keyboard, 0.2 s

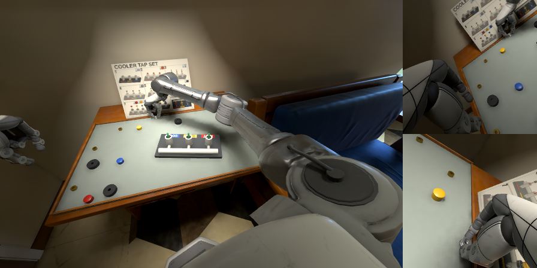R -267 479 636, 0 100 0, -99 0 10, 3, tips 16 37 134, 17 65 136, 7 48 77, -11 44 68. L -437 283 214, 0 100 0, 24 0 -97, 16, tips 15 -28 134, 16 -74 135, 7 -46 79, -11 -44 71. Base. Camera 507, 0 70 71, 100 0 0

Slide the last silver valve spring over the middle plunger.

R> d16 r19 s15 q1 x3 thumb -1 -5 2 index -1 5 1 middle 0 0 -2 ring 0 0 -2
